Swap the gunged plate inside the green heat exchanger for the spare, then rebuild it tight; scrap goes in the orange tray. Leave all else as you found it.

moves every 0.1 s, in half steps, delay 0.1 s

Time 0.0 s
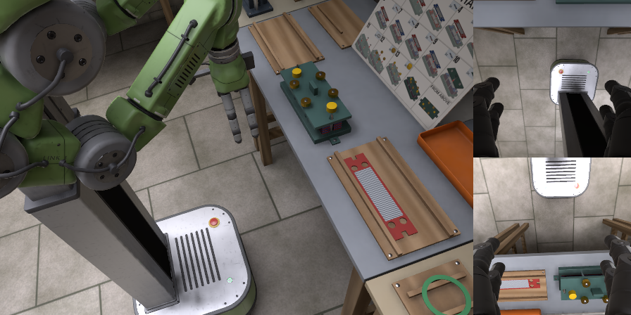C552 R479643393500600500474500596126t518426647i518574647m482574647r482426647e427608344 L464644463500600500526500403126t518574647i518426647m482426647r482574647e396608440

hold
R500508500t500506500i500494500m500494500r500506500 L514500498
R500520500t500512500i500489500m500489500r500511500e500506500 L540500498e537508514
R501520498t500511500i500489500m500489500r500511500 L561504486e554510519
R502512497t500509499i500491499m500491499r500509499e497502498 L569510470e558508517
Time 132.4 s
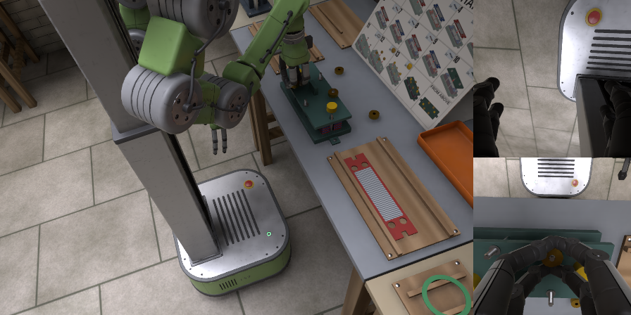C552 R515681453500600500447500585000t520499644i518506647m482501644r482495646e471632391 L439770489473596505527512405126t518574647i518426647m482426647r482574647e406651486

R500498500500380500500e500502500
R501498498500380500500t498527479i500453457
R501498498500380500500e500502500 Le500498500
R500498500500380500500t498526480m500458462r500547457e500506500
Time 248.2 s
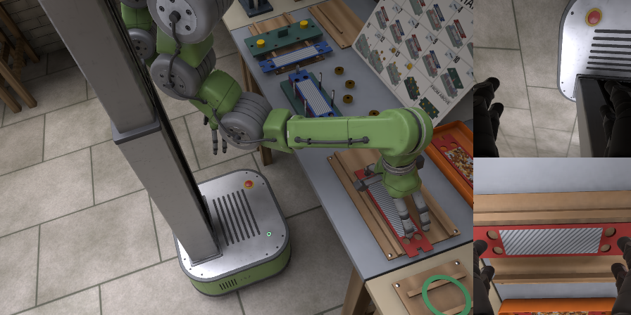C552 R561691357515599504472500596126t519415639i518585639m482585640r482415640e484644386 L439770489473596505527512405126t518574647i518426647m482426647r482574647e407650486

R500524500
R500524500
R499524502
R503516502
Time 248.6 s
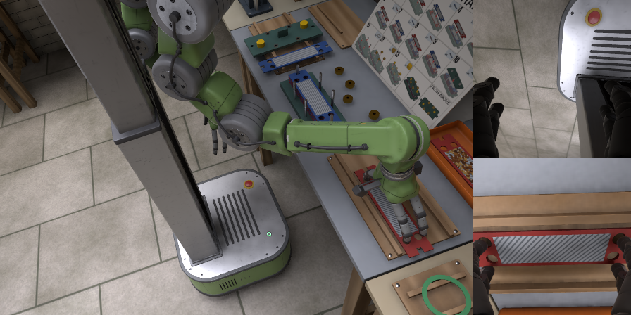C552 R561696357514599504472500596126t519415639i518585639m482585640r482415640e483646387 L439770489473596505527512405126t518574647i518426647m482426647r482574647e407650486

R508508503i500499501
R514504505
R518502506t500501501i500494503m500497502r500503502
R519504505t500506503i500486506m500489505r500511505
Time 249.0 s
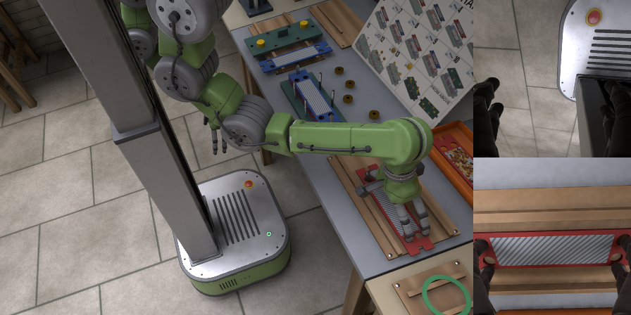C552 R563697358514599505472499596126t519415639i518589638m482585640r482415640e484646386 L439770489473596505527512405126t518574647i518426647m482426647r482574647e407650486

R516502505t500512505i500477509m500480508r500520508
R512492504t500511505i500479509
R503482502t500510505i500483508m500488505r500513505
R502472501499496502500t499505504i500492505m500499502r500502502
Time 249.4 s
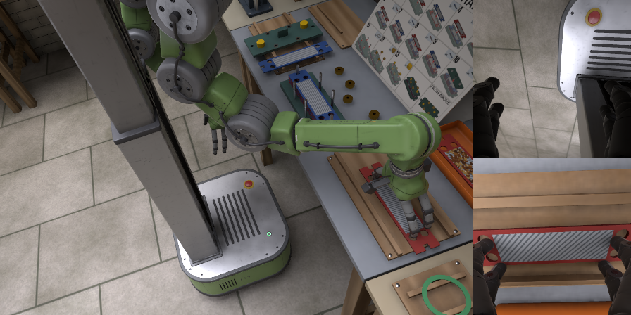C552 R566695359514599505472499596126t519423643i518576644m482568647r482432647e487646385 L439770489473596505527512405126t518574647i518426647m482426647r482574647e407650486

R500466500499492502500t500498500i500501501m500506499r500494499
R500474500499472502500t500494498i500509497m500512496r500488496
R497488500498446503500t500490495i500513494m500515493r500485493e512478494 Le500502500
R498496499498448503500t500491495i500512494m500513493r500487493
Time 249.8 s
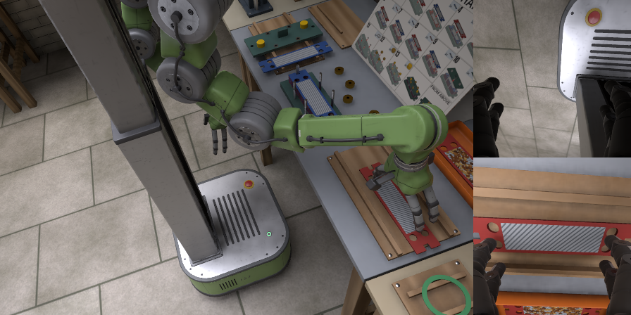C552 R566690359513599506458500591126t519422644i518575645m482575646r482425645e488644385 L439770489473596505527512405126t518574647i518426647m482426647r482574647e407650486

R498500499498474503500
R500500500499494502500
hold
R499498502500500500500
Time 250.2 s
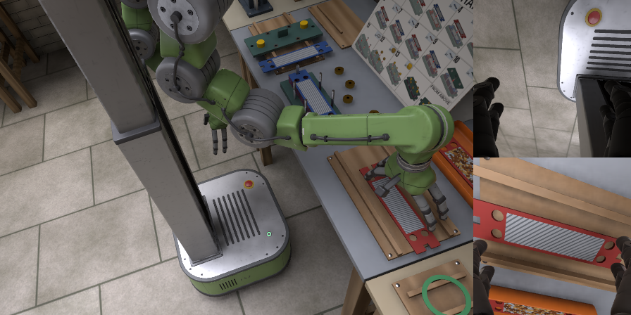C552 R566690359509599507442500582126t519414640i518585640m482585640r482415640e490641384 L439770489473596505527512405126t518574647i518426647m482426647r482574647e407650486

R498498499500496500500
R498498499498462503500
R500498500495422504500
R500498503494398505500
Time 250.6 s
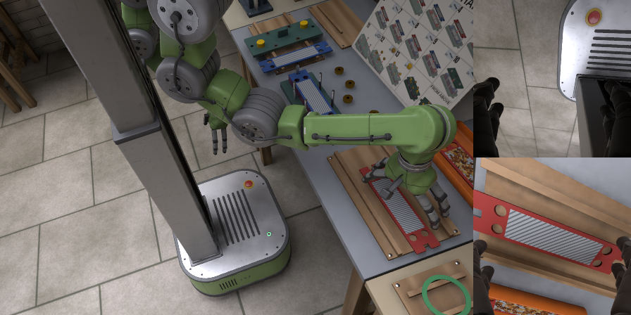C552 R566690359506600507422500563126t519414640i518585640m482585640r482415639e492639383 L439770489473596505527512405126t518574647i518426647m482426647r482574647e407650486

R499498502491394505500
R497498500490396503500
R497500500490402500500
R497500500493426499500
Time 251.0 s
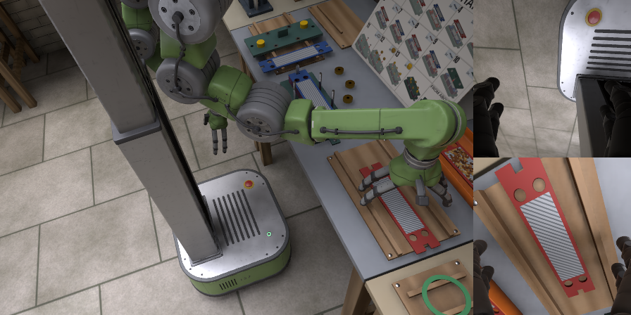C552 R566690359500600502400500493126t519414640i518585640m482585640r482415639e494636384 L439770489473596505527512405126t518574647i518426647m482426647r482574647e407650486

R497498500494454501500
R497498500497478500500
hold
hold
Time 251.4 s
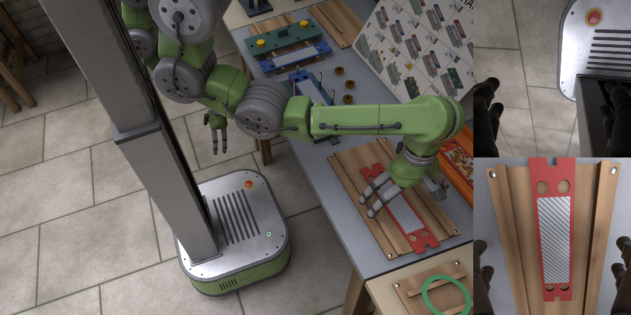C552 R565690358500600500404500472126t519414640i518585640m482585640r482415639e493635384 L439770489473596505527512405126t518574647i518426647m482426647r482574647e407650486

R499500502500500500500
Rt500502501i500499500m500499501r500501501
Rt500505503i500495502m500495503r500505503
Rt500509506i500492505m500491506r500509506
Rt500510506i500491506m500490506r500510506
hold
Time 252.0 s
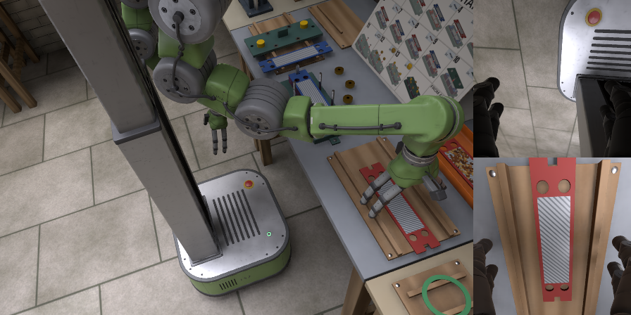C552 R565690359500600500404500472126t519421644i518580643m482580643r482420643e493635384 L439770489473596505527512405126t518574647i518426647m482426647r482574647e407650486

R500498500
hold
Ri500499500
Rt500502499i500497500m500497500r500503500
Rt500507499i500492500m500492500r500509500
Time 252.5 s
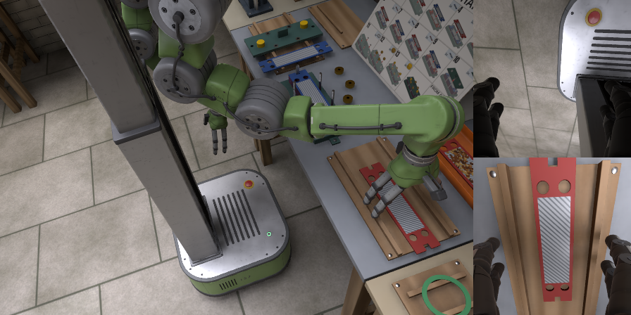C552 R565690359500600500404500472126t519426647i518575647m482574647r482426646e493635384 L439770489473596505527512405126t518574647i518426647m482426647r482574647e407650486

R500500500t500511500i500488500m500488500r500513500
Rt500511500i500489500m500489500r500512500
Rt500508500i500489500m500489500r500512500
Rt500506500i500489500m500489500r500512500
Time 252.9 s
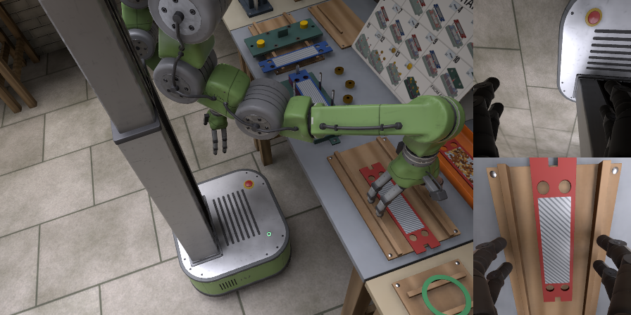C552 R566690359500600500404500472109t519437647i518562647m482562647r482439647e493635384 L439770489473596505527512405126t518574647i518426647m482426647r482574647e407650486

Rt500505500i500489500m500489500r500512500
Rt500506500i500489500m500489500r500512498
Rt500507500i500490498m500490498r500505500
Rt500508500i500496500m500495500r500504499
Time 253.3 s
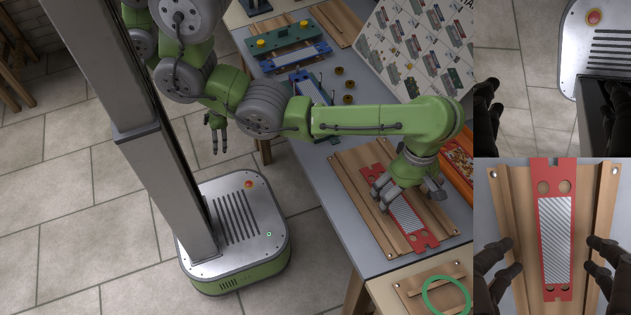C552 R566690359500600500404500472088t519445647i518549647m482549647r482453646e493635384 L439770489473596505527512405126t518574647i518426647m482426647r482574647e407650486

Rt500509499i500496498m500497498r500502499
Rt500499500i500496499m500496499r500505499
Rt500503500i500487497m500488497r500512498
Ri500500499m500500499r500500499
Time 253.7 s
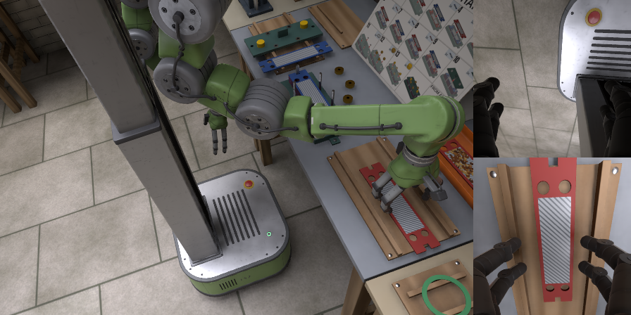C552 R566690359500600500404500472073t519452646i518541645m482541645r482459645e493635384 L439770489473596505527512405126t518574647i518426647m482426647r482574647e407650486

Ri500498500m500498500r500502500
Rt500510499i500492499m500492499r500508499
Rt500502498i500501497m500501497r500499497
Rt500501500i500503500m500503500r500497500
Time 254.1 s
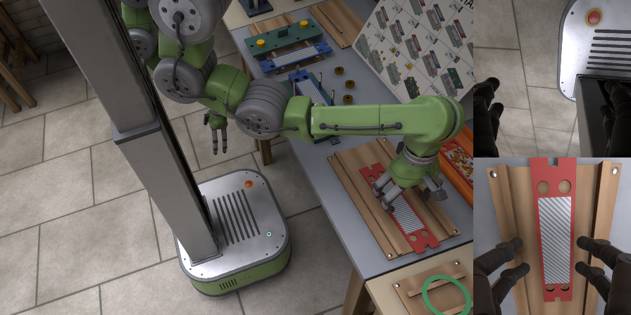C552 R566690359500600500404500472063t519458646i518536644m482536644r482464644e493635384 L439770489473596505527512405126t518574647i518426647m482426647r482574647e407650486

Rt500504499i500498499m500498499r500502499
Rt500501497i500503500m500503500r500497500
Rt500505499i500493498m500493498r500507498
Rt500509499i500486496m500486496r500514496
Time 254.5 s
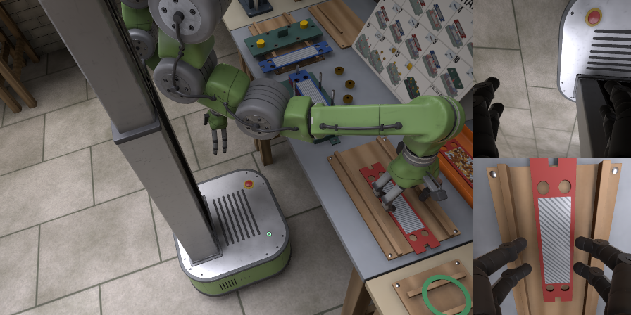C552 R566690359500600500404500472057t519463644i518535643m482535643r482465643e493635384 L439770489473596505527512405126t518574647i518426647m482426647r482574647e407650486

Rt500499500i500501500m500501500r500499500
Rt500495497i500509500m500509500r500491500
hold
hold
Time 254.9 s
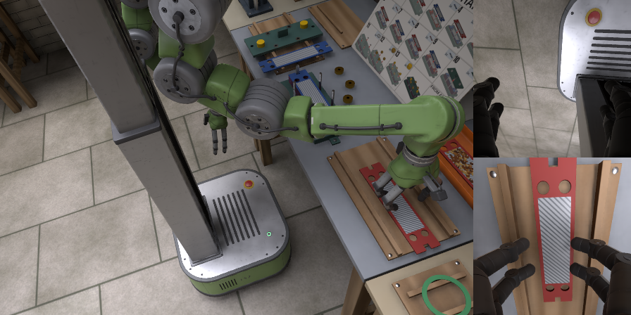C552 R566690359500600500404500472054t519463643i518533642m482533642r482467642e493635384 L439770489473596505527512405126t518574647i518426647m482426647r482574647e407650486

R492508501500498500500
R487518500500496500500t500499500
R490528500
R496530499
